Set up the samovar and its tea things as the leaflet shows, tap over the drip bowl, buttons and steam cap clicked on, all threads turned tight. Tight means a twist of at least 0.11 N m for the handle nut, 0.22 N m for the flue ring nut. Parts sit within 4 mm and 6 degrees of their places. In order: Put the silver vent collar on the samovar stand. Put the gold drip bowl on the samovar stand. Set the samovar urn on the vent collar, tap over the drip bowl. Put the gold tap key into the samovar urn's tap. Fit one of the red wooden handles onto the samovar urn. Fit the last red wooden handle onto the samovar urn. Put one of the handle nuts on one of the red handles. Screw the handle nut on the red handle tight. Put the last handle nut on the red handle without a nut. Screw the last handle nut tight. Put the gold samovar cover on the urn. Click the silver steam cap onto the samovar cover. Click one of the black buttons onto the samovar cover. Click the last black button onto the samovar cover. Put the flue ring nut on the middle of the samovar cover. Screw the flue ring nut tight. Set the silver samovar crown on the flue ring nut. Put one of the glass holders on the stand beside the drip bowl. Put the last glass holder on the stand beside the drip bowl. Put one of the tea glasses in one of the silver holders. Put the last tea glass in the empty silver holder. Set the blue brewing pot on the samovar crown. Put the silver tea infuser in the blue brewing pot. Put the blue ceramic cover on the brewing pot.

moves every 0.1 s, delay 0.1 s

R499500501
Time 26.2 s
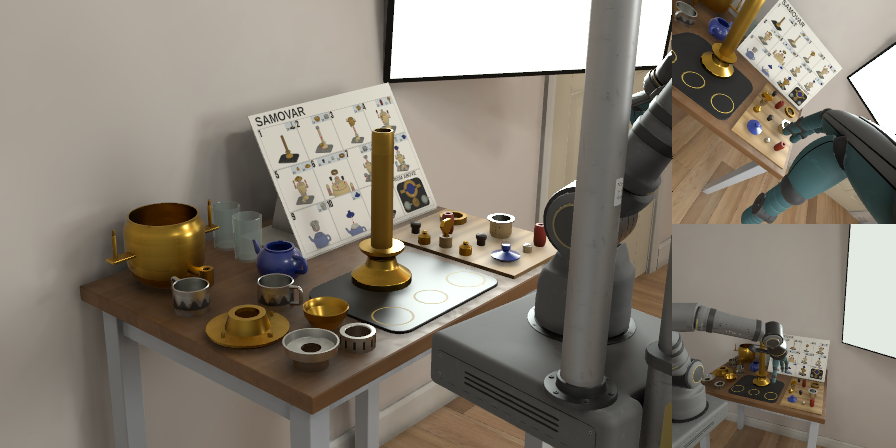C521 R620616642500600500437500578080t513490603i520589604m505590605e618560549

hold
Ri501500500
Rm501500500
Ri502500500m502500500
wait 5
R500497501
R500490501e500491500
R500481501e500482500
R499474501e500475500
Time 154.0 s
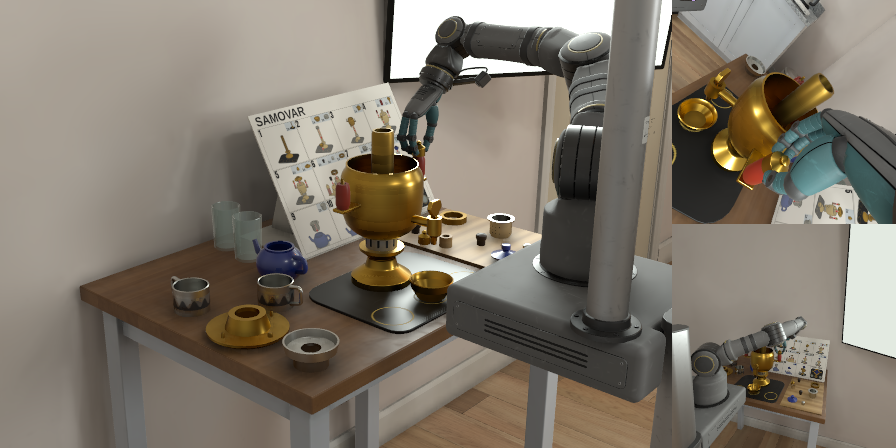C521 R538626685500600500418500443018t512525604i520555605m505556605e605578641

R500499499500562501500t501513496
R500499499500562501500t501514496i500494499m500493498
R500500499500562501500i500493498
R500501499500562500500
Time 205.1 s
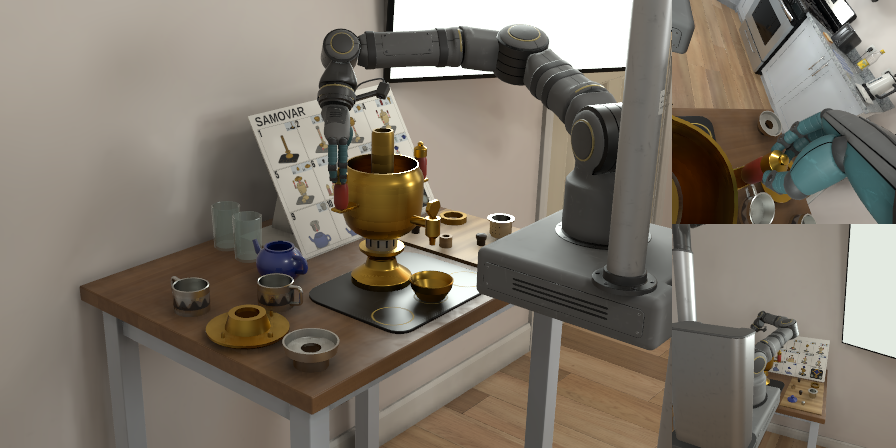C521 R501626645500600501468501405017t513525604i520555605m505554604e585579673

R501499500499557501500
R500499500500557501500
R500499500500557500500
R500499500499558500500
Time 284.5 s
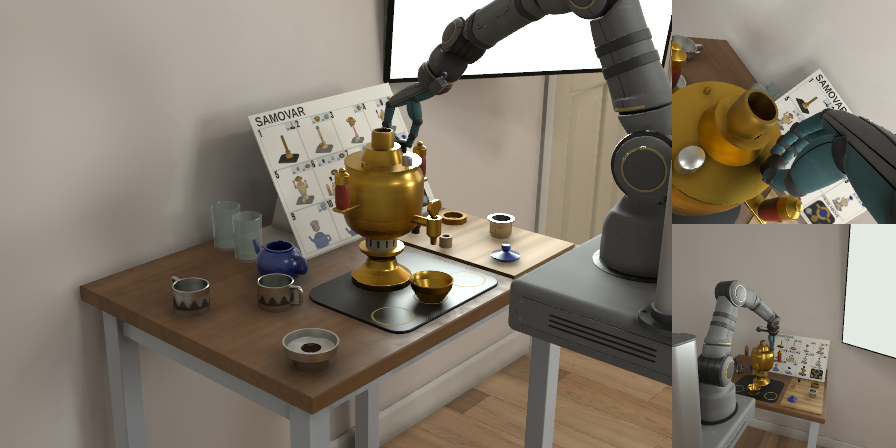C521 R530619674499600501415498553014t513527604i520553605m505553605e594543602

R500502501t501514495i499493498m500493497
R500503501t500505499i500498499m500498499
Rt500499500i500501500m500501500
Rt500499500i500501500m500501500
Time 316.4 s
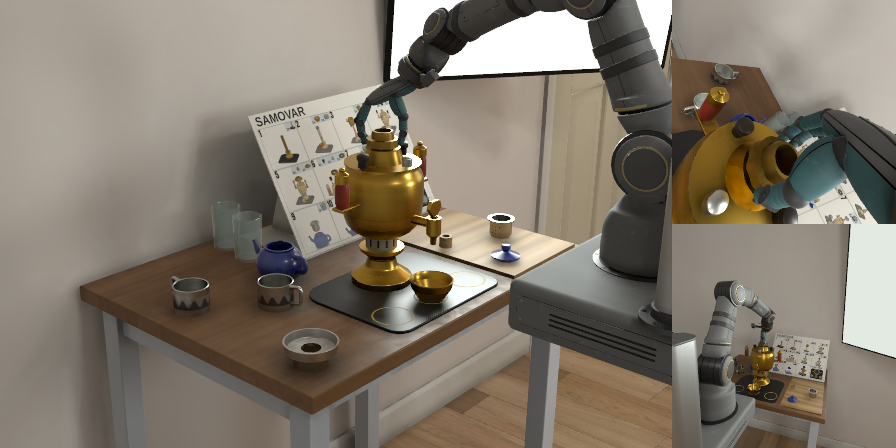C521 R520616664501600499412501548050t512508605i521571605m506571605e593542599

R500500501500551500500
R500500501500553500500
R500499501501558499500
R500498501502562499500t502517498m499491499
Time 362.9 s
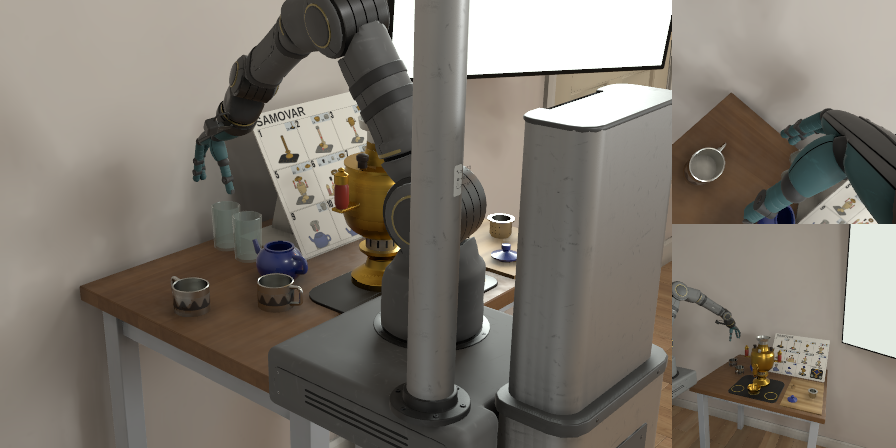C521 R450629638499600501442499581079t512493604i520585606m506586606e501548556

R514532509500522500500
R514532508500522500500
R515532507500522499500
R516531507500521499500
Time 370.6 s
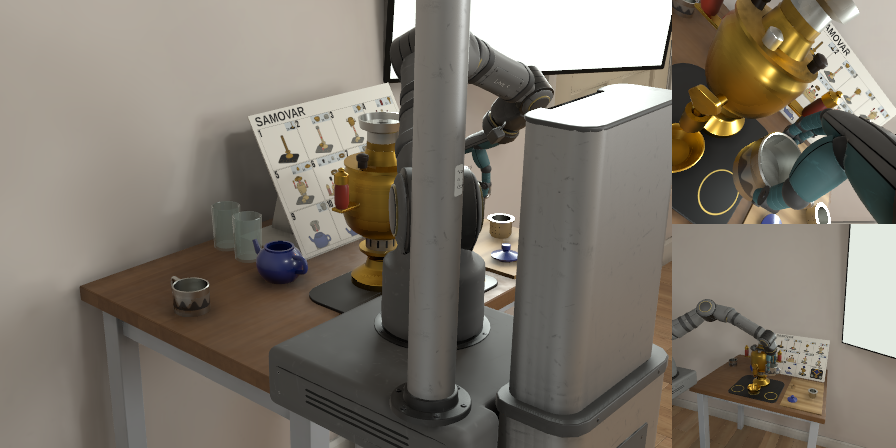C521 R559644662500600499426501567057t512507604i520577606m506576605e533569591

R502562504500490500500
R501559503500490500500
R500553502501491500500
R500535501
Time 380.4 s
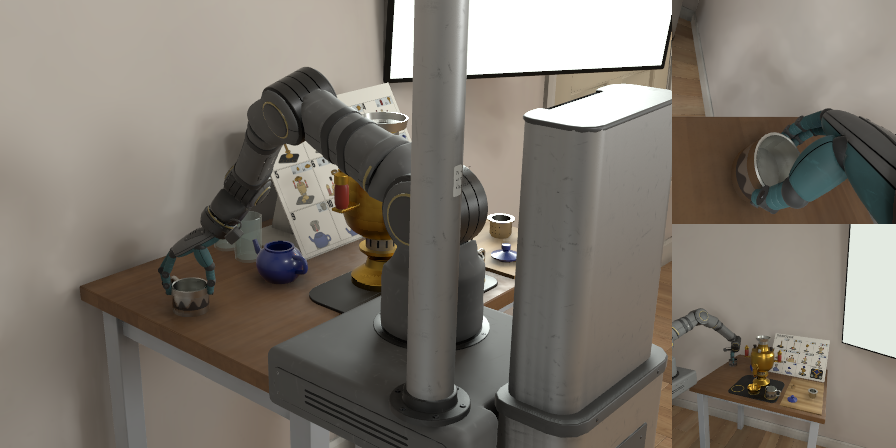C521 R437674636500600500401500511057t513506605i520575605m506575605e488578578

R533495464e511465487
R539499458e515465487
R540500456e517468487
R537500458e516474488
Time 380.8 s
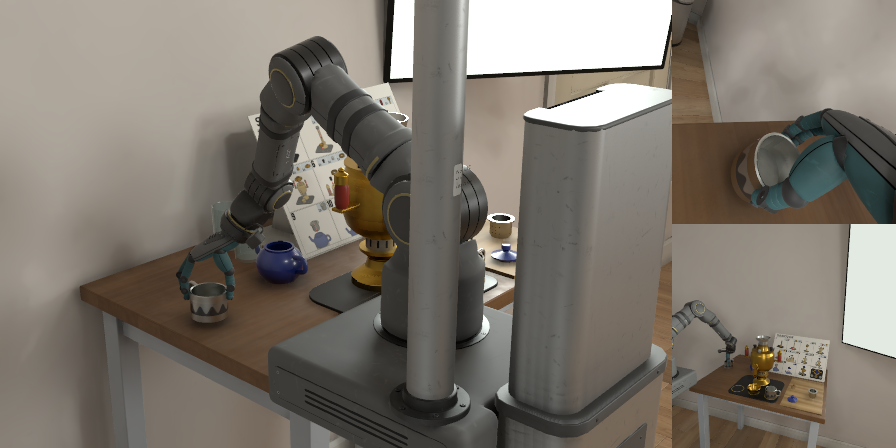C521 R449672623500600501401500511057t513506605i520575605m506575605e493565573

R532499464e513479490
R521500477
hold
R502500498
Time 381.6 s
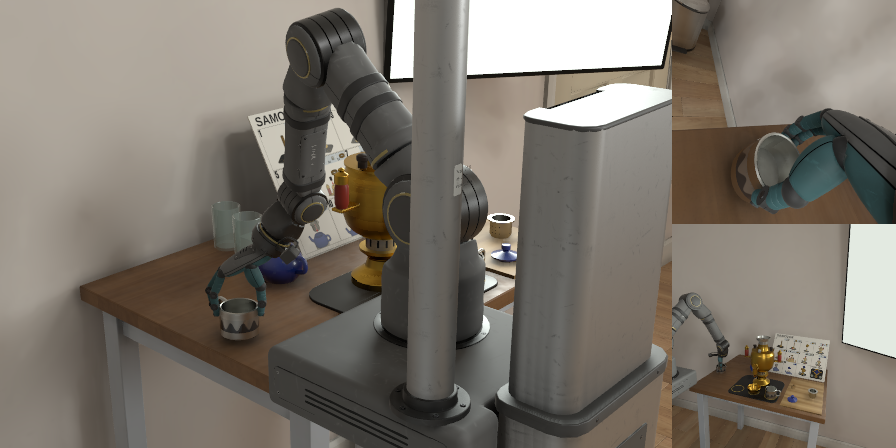C521 R460672611500600500401500511057t513506605i520575605m506575605e497559570

B487515468
B481522452
B476527440
B474531433
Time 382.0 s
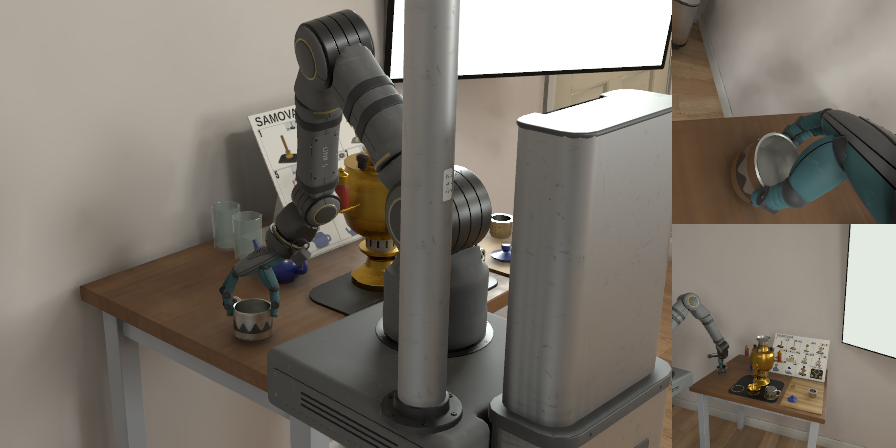C521 R467673611500600500402500520057t513506605i520575605m506575605e500559567

B473532431
B474530434
B477527441
B482521453
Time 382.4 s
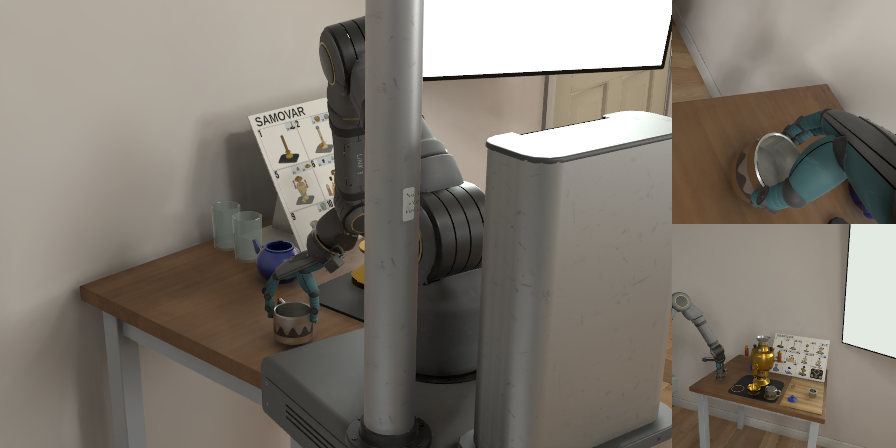C521 R486672605500600500409500540057t513506605i520575605m506575605e509559555

B488514469
B495506486
B500505493
B503509489
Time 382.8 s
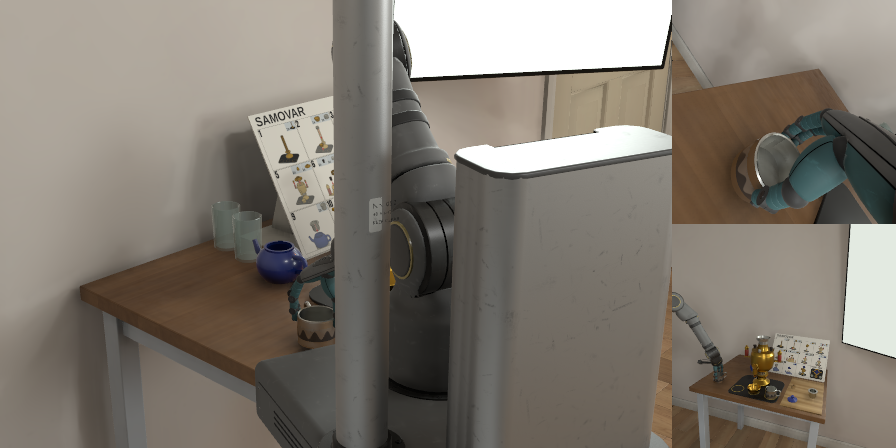C521 R492672603500600500412500547057t513506605i520575605m506575605e511559552

B505516480
B507523472
B509530463
B511537455
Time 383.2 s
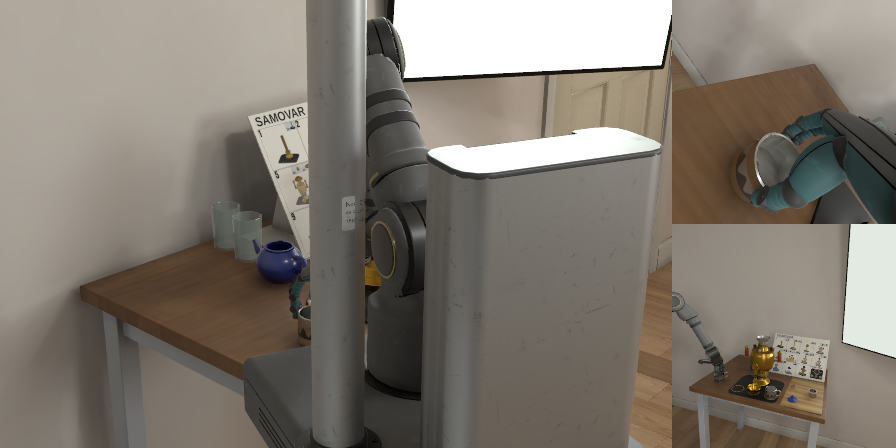C521 R492672604500600500415500552057t513506605i520575605m506575605e508559552

B513542447
B515547440
B517552434
B518557429
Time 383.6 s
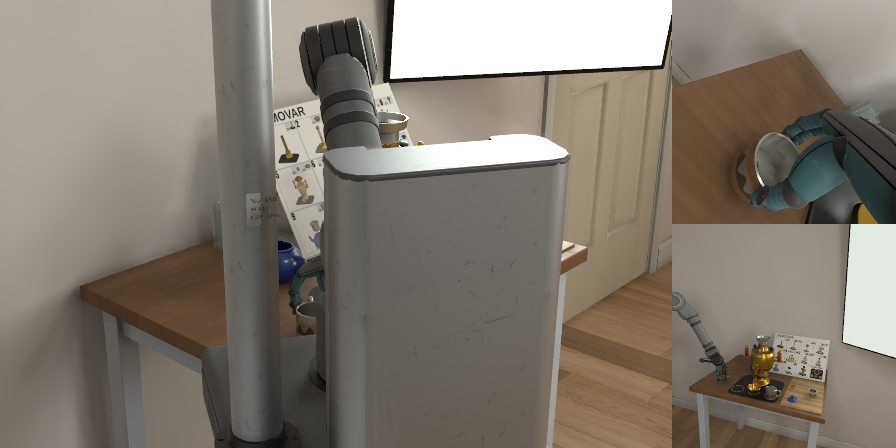C521 R491672608500600500425500566057t513506605i520575605m506575605e496559554

B520560425
B521562421
B522564418
Ri498492501 B523566416
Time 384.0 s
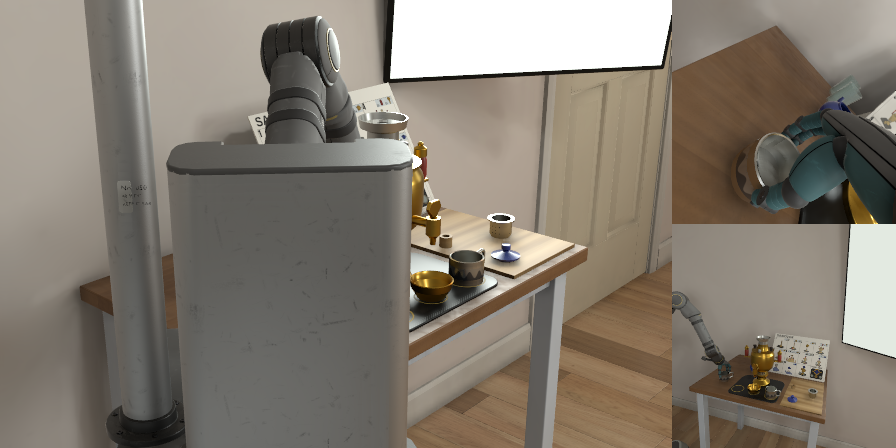C521 R491672613500600500442500581057t513506605i520575605m506575605e484559559

B523567415
B523567415
B523566416
B523565418
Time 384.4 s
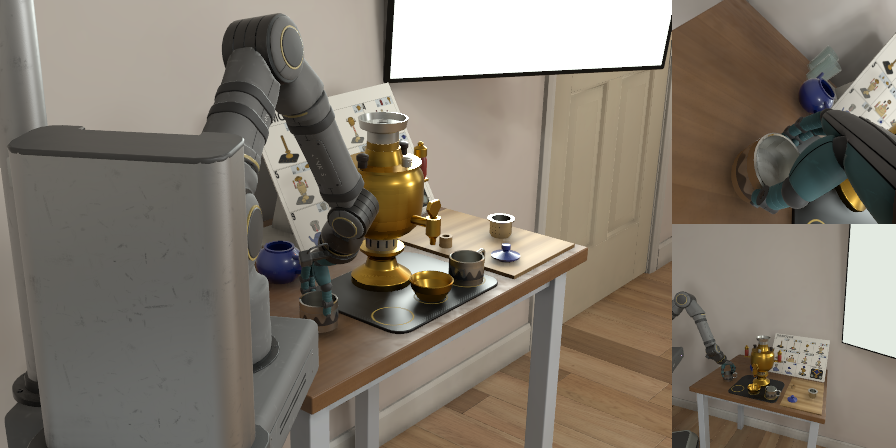C521 R492672618500600500461500592057t513506605i519575606m505575605e475559566

B521563421
B520559425
B518555430
B517551435
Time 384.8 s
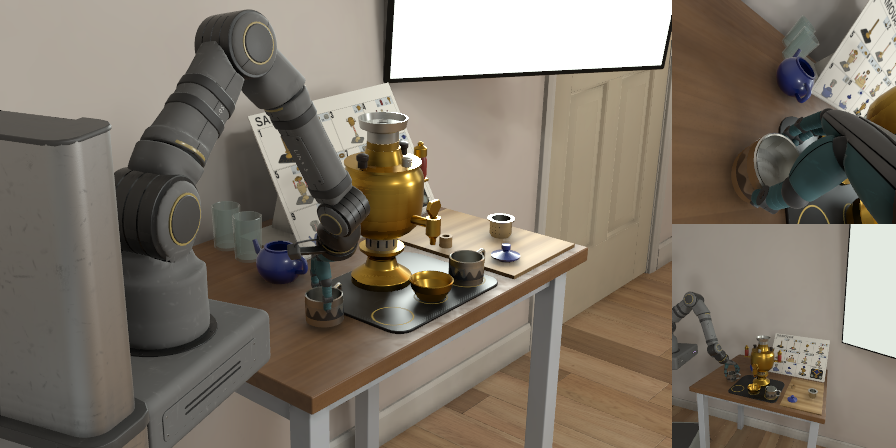C521 R495672623500600500486500599057t513506605i519575606m505575605e465559578

B515547441
B513542448
B511536455
B509530463
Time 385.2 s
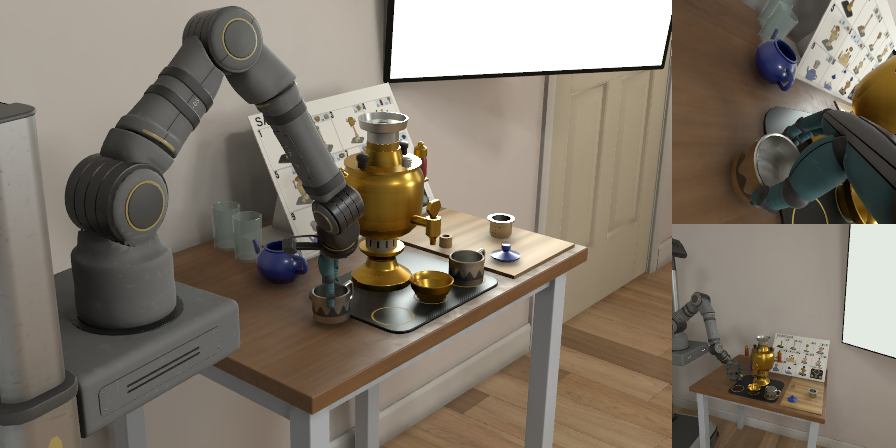C521 R497672626500600500502500600057t513506605i519575606m505575605e460559587

B507523471
B504516480
B502509489
hold
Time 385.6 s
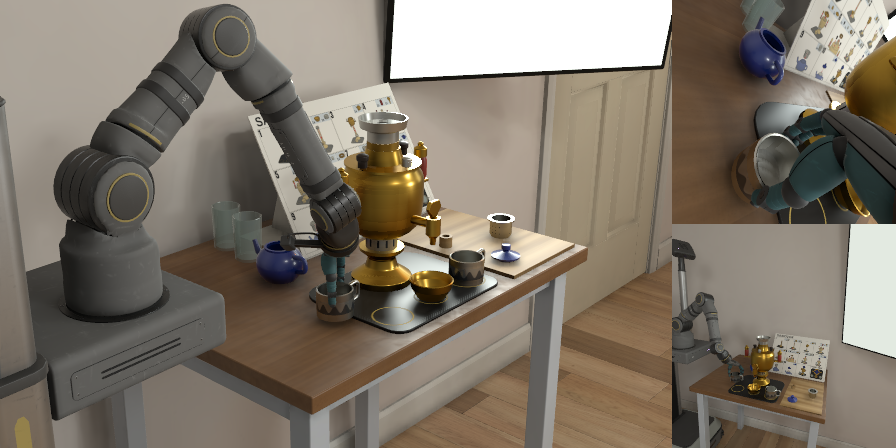C521 R499672627500600500510500599057t513506605i519575606m505575605e459559590

hold
hold
R513495498500499500500
R528491497500497500500
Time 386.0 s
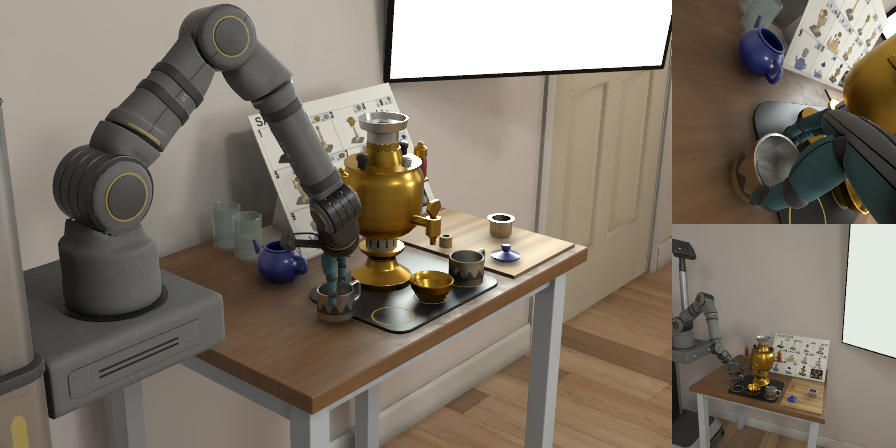C521 R499672627500600500510500599057t513506605i519575606m505575605e459560590

R544489496500496500500
R550492495500496500500
R549496495500496500500
R542500495500496500500
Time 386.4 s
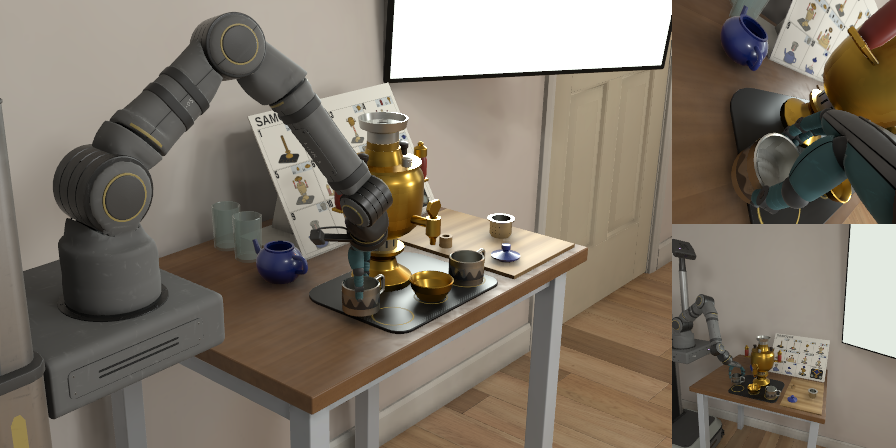C521 R512669626500600500506500600057t513506605i519575606m505575605e463563590

R526501497
hold
hold
Rt499517499i499492500m501490499
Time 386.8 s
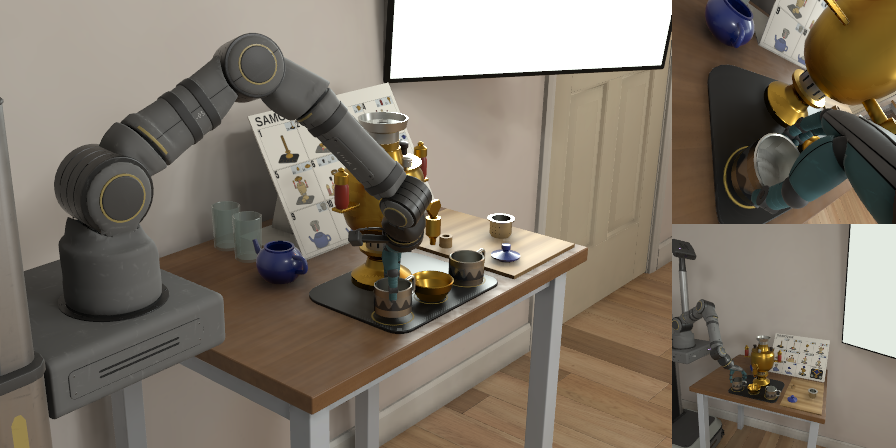C521 R523670625500600500503500600057t513506605i519575606m505575605e469570590

hold
R500500500
R501503501
R501507501501501501500
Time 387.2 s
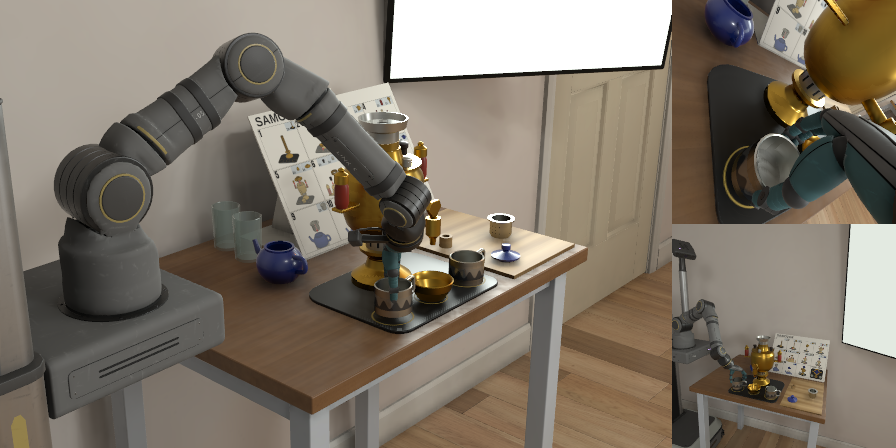C521 R523670625500600500503500600057t512505605i519575606m506575605e469570590

R501509501501501502500
R500508500
hold
hold
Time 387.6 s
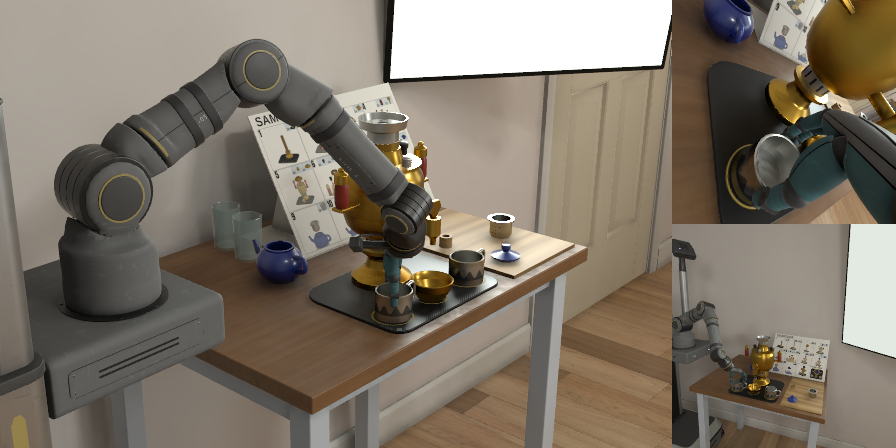C521 R523673625498600501504500600057t512505605i519575606m506575605e470572590

Rt502517499i499493500
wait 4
R500500500
hold
hold
R500501500t501509500i500497500m500495500
Rt499500500i500500501m500499500
Rt500499500i500501500m500501500
Rt500498500i500502500m500502500
Rt500498500i500502500m500502500
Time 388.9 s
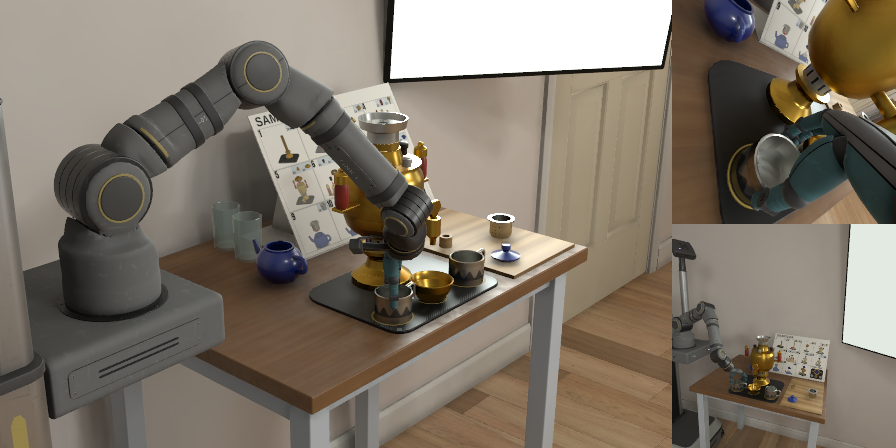C521 R523673625498600501504500600060t512504605i520576606m506576605e470572590

Rt500498500i500503500m500503500
Rt500493500i500506500m500506500
Rt501494500i500504500
Ri500502499
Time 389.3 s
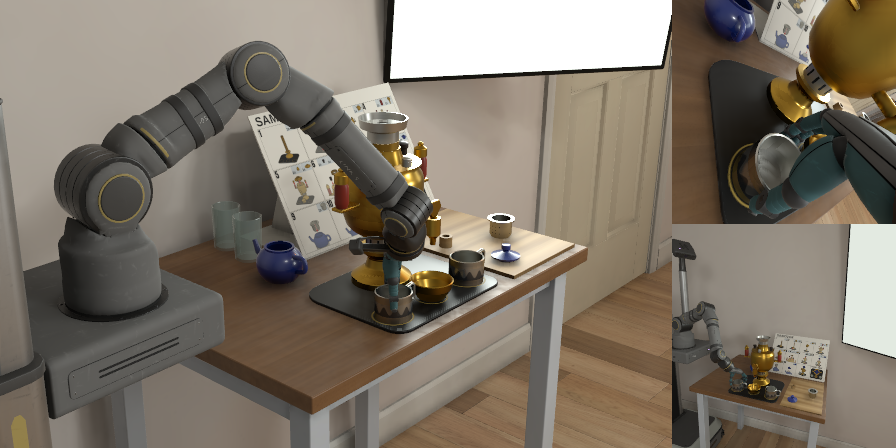C521 R523673625498600501504500600072t512497605i520583606m506582606e470573590

Rt501498500m499501500
R500492500i500501499
R500478500
R499461499500502500500t500502500i500499500
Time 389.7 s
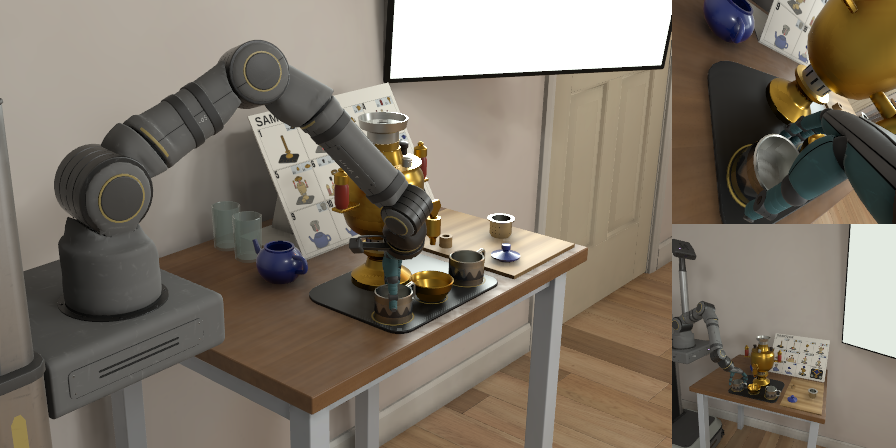C521 R523672625498600501504499600075t513495605i520582605m505583606e470572590

R498447498500506500500t500507501i500496501m500497500e476467496
R495439497500509500500t500501500i500499500m500499500
R491436497500510500500t500506501i500496501m500496500
R486436496500510500500t500498499i500501499m500500499
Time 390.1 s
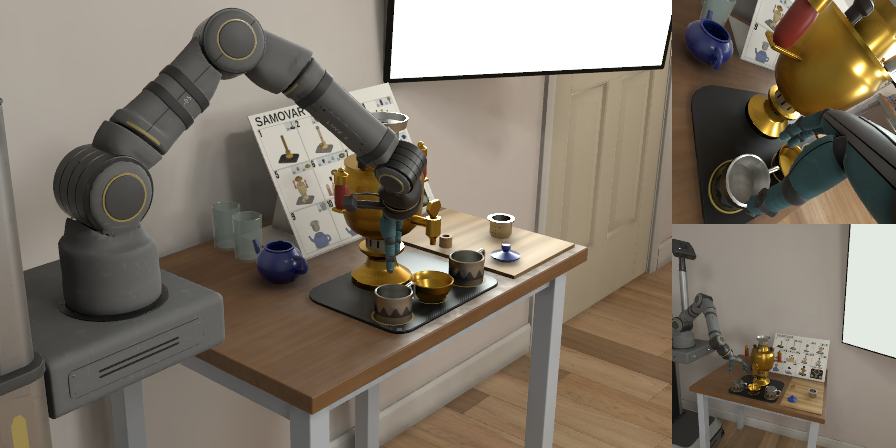C521 R522652625499600501511499599069t513499605i520580606m505581606e463561588

R482438495500511500500i500501500m500501500
R476440497500511500500m500502500
R470443498499511501500
R465448505499511501500t500499500
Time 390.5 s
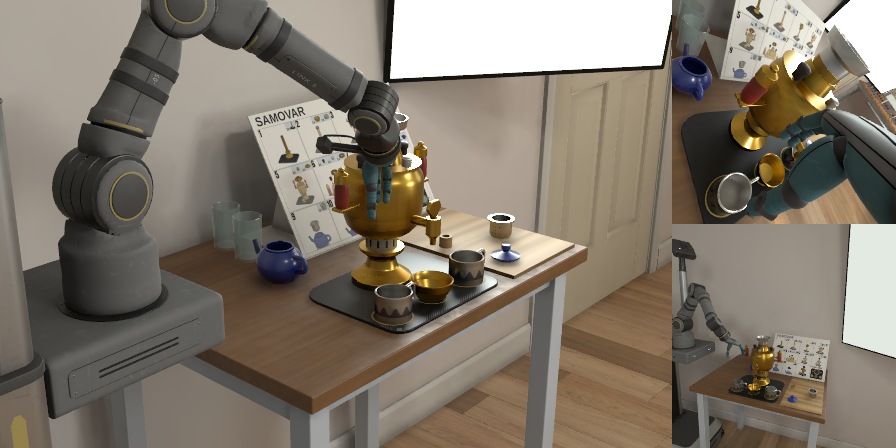C521 R515630623500600501525499597071t513498604i520581606m505582605e448547580

R463454516499513501500
R464466530500513500500
R466480544500513500500
R465495550500512500500
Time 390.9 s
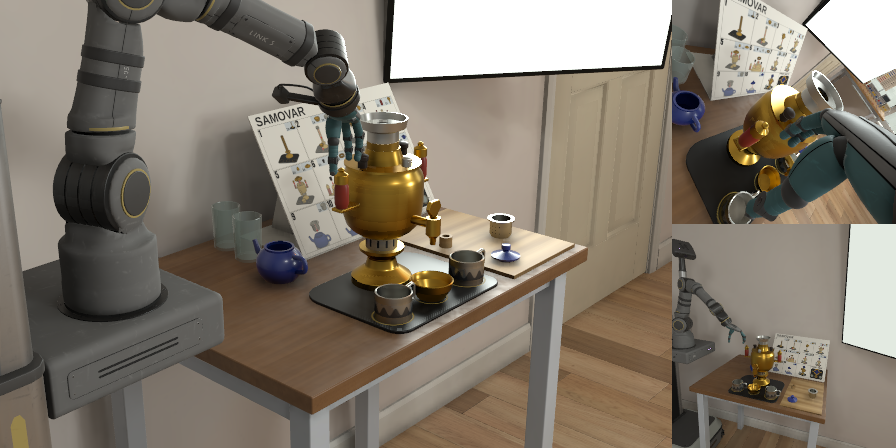C521 R501614630499600501540499592072t513497604i520581606m505582605e433539567

R461506550500511500500
R455514544500510500500
R452519538501510500500
R449524531501510500500
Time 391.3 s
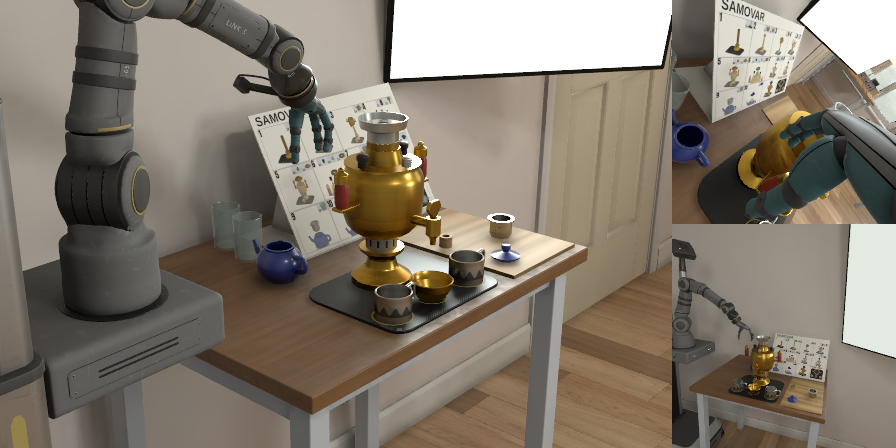C521 R484618649500600500554500584072t513497604i520581606m505582605e429538569

R447527524501510500500
R448531520500510500500e479504519
R451536520500512500500
R459538526500512500500
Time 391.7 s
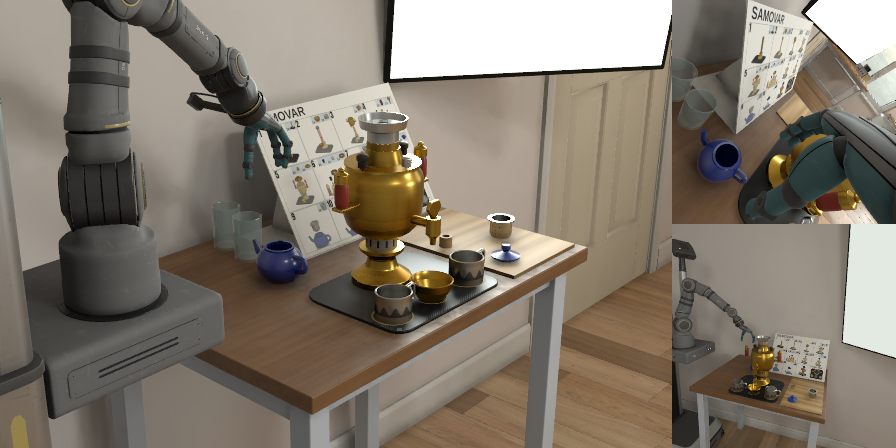C521 R467627656500600500563500578072t513497604i520581606m505582605e425539573

R469539536501513500500
R479538544500512500500
R486538550500512500500
R493536553500512500500
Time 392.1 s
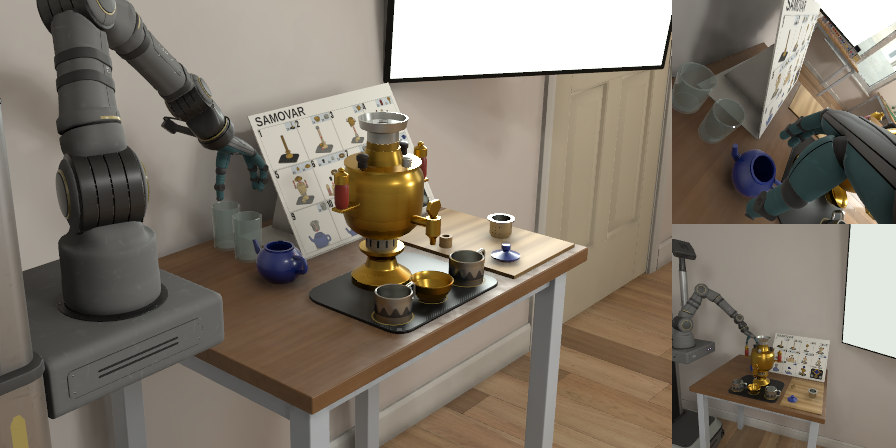C521 R455642670501600500574500567072t513497604i520581606m505582605e412547590

R498534555501512500500
R504530551501513501500
R509526545501512501500
R509518532501510501500
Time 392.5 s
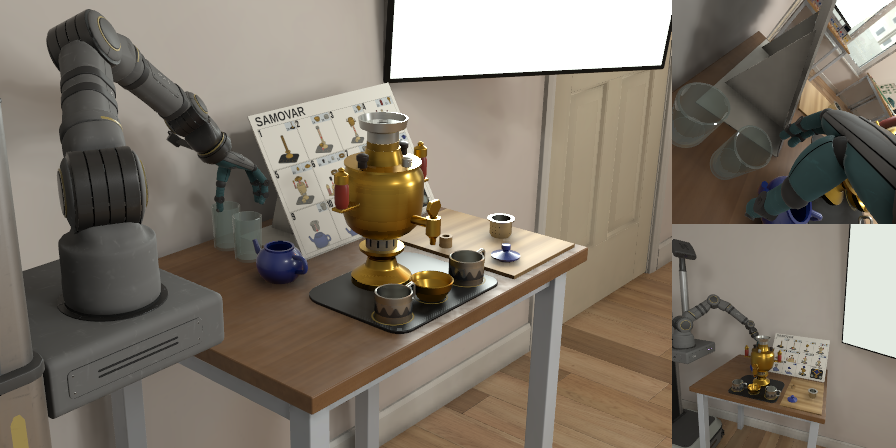C521 R454654689500600499584500554072t513497604i520581606m505582605e408565608

R506509517
R503502505
hold
hold
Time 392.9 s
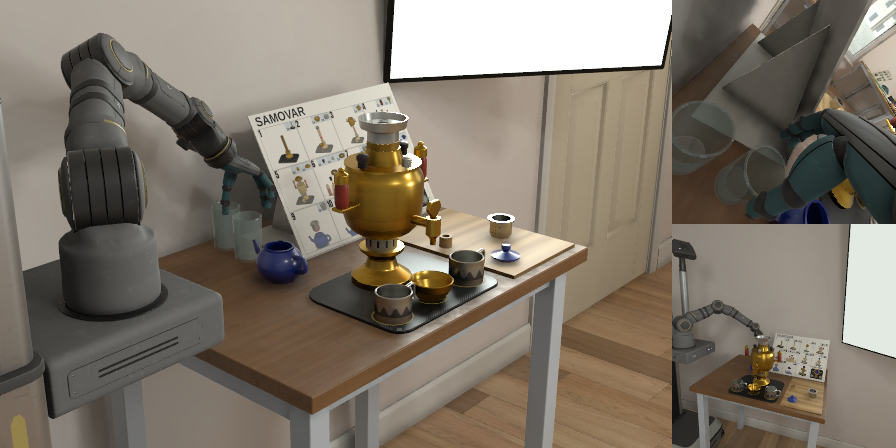C521 R456658695500600500587500549072t513497604i520581606m505582605e411575614

hold
hold
R502498500
hold
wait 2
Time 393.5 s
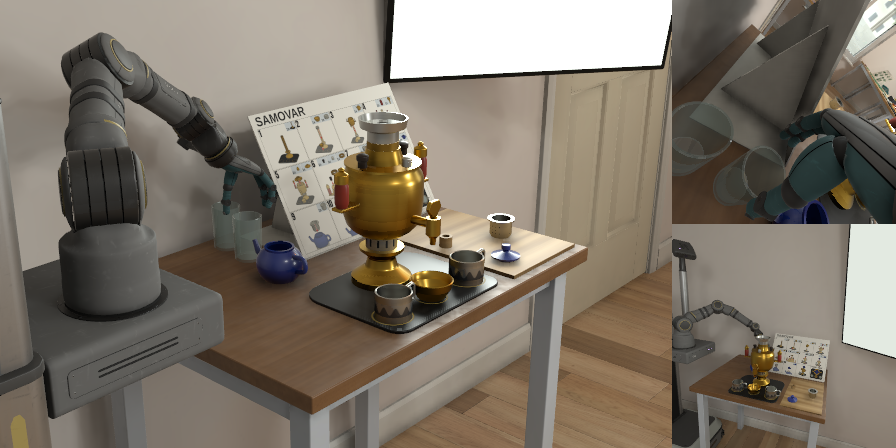C521 R457657695500600500587500549072t513497604i520581606m505582605e411574614

R501508499
R501516498
R501520498
R501517499
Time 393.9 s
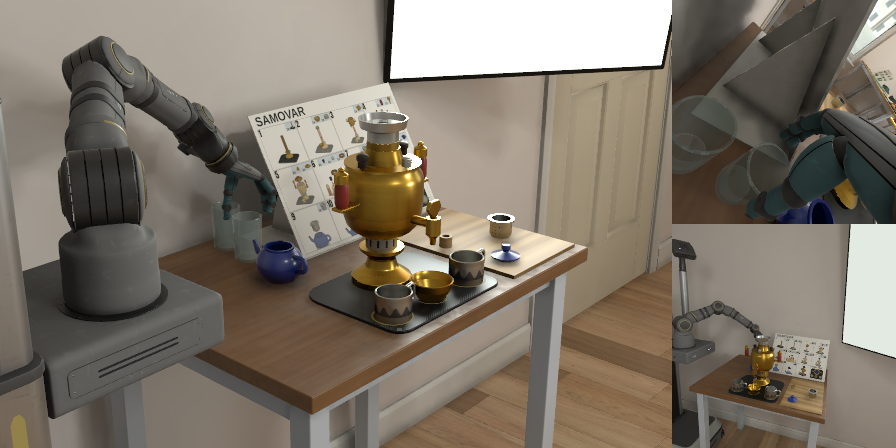C521 R457662695500600500587500549072t513497604i520581606m505582605e411577615

R501510499
hold
hold
Rt500503500i500498500m500497500
Rt500508500i500493500m500492500
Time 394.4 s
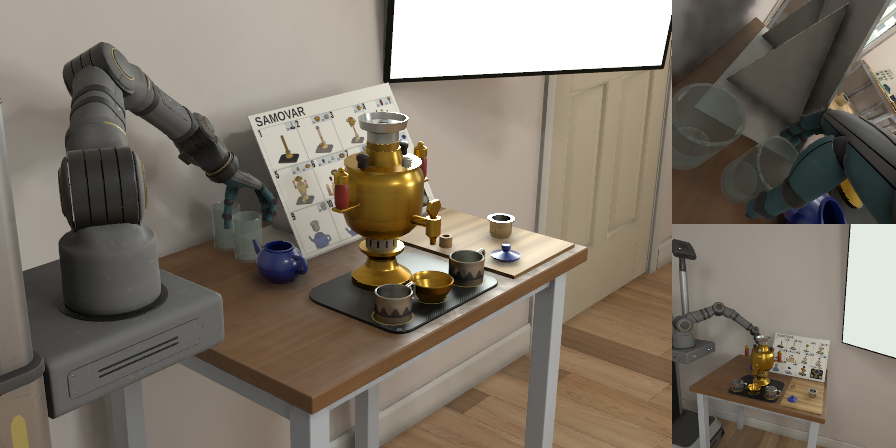C521 R457665695500600500587500549072t513497604i520581606m505582605e411578616

Rt500512500i500489500m500488500
Rt500512500i500490500m500488500
Rt500511500i500490500m500488500
Rt500501500i500501500m500500499
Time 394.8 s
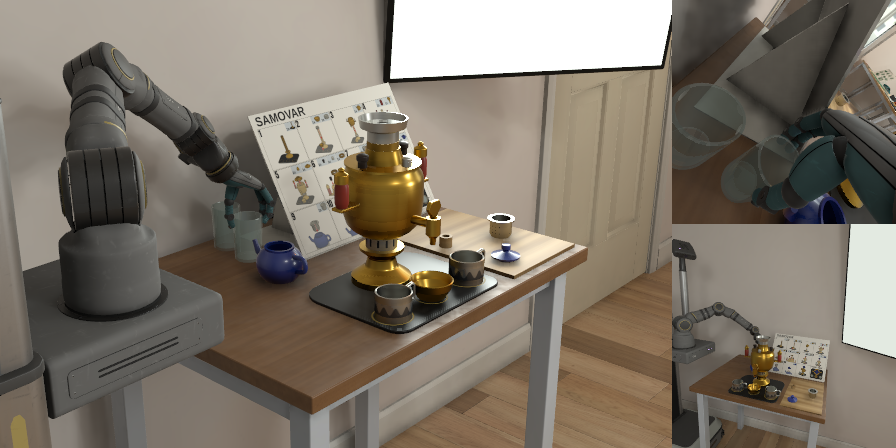C521 R457665695500600500587500549052t513506605i520571606m505570606e411578616

Rt500505500i500501500m500499499
R500500500t500510500i500499500m500498499
Rt500512499i499496499m500495499
hold
Ri499495499m500493499
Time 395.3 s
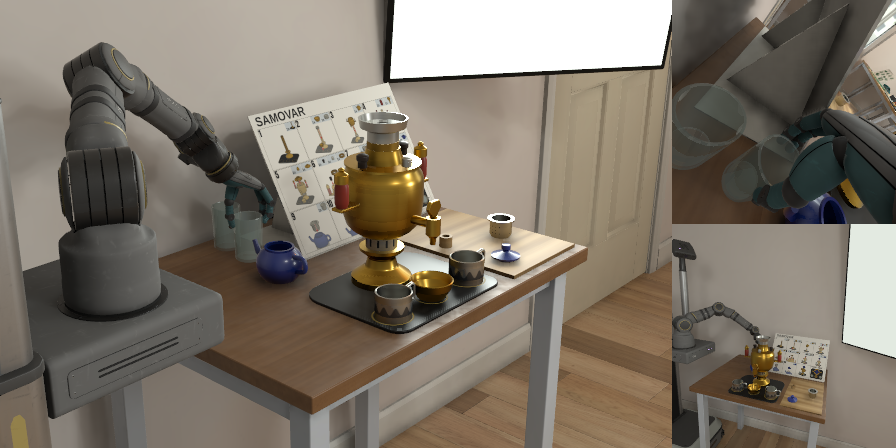C521 R457665695500600500587500549051t513508605i520572606m505572605e410579616

Rt501510499
Ri500495500
hold
R501496499
R500483499500499500500
R499467497500497500500
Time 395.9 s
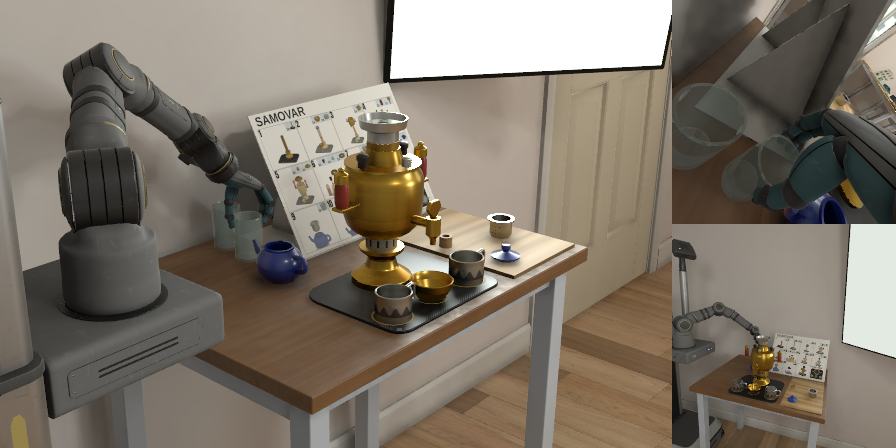C521 R457664695500600500587500549051t513508604i520571605m505571605e410577616

R496451494500495500500
R494443488500494500500
R491440482500493500500
R489441477500493500500
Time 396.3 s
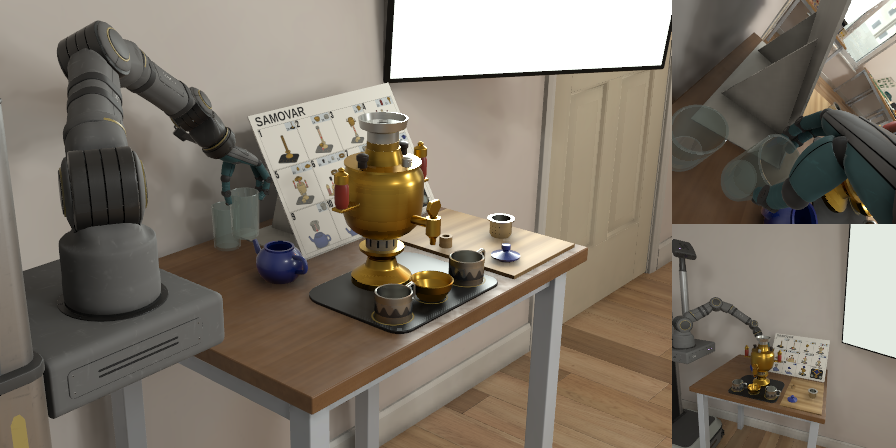C521 R455649693500600500585500553051t513508604i520571605m505571605e410568610

R488444471500493500500
R487447467499493500500
R487449463499493500500
R488451460499492500500
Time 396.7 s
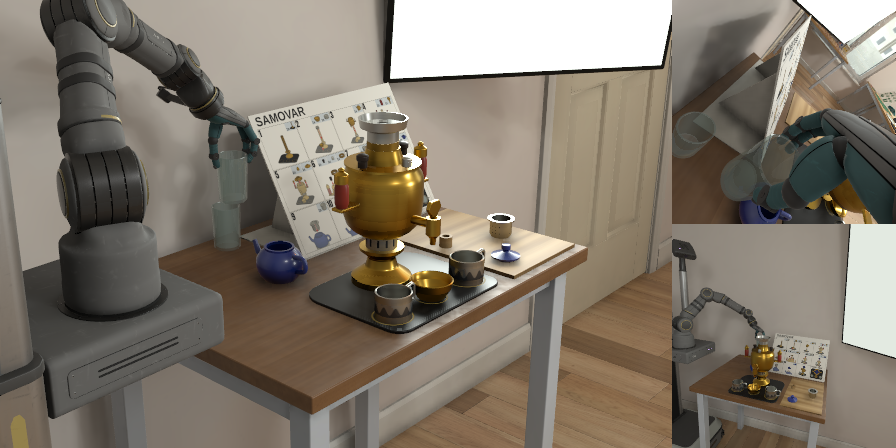C521 R451629684500600501579499561051t513508604i520571605m505571605e410552596

R492451459499492500500
R497451463499491500500
R511451477499490500500
R526454491499488500500
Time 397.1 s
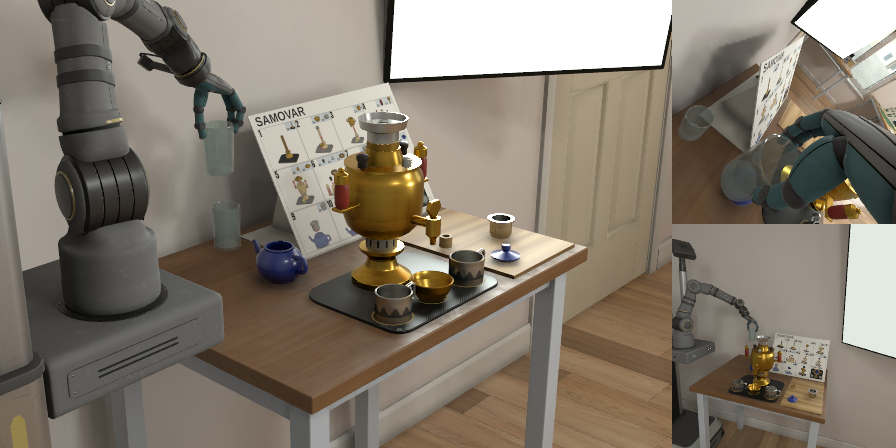C521 R447611669501600501572499569051t513507604i520571605m505571605e416540575

R544463498499489500500
R554474496500491500500
R560485488500493500500
R561492481500494500500
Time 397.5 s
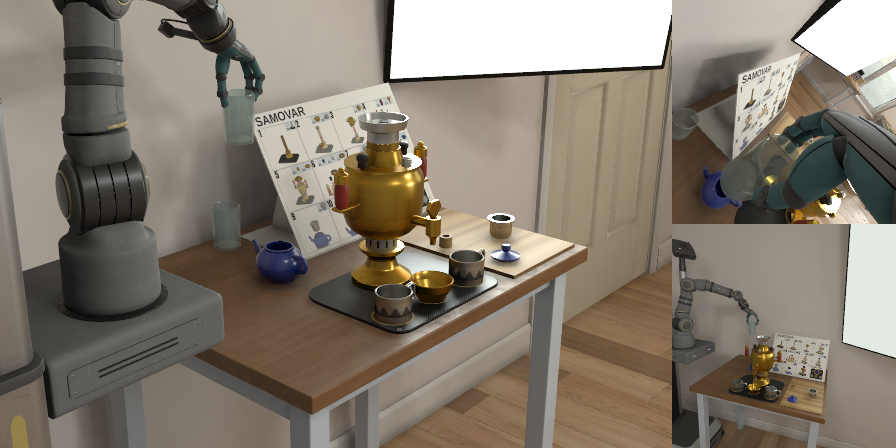C521 R463596666500600500562500579051t513507604i520571605m505571605e423539570

R559497474500495500500
R556500470500495500500
R553502465500495500500
R550504461500495499500
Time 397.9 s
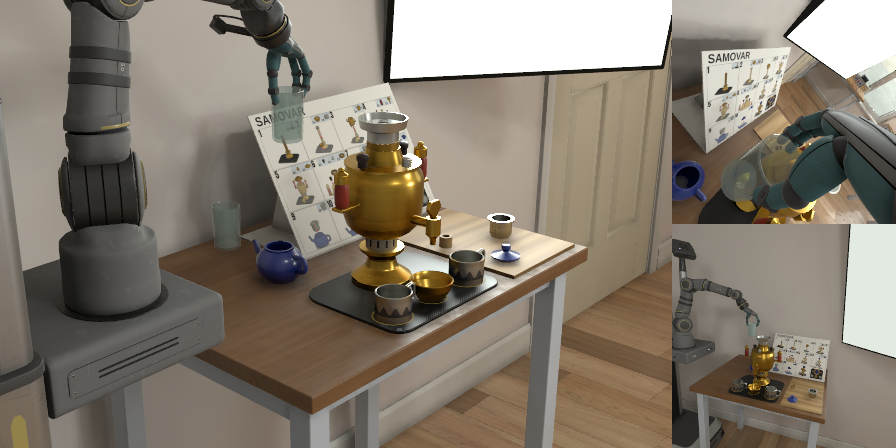C521 R484595657500600500556500583051t513507604i520571605m505571605e427539570

R546507456500495499500
R542510453500495500500
R536514450500494500500
R530519448500494500500
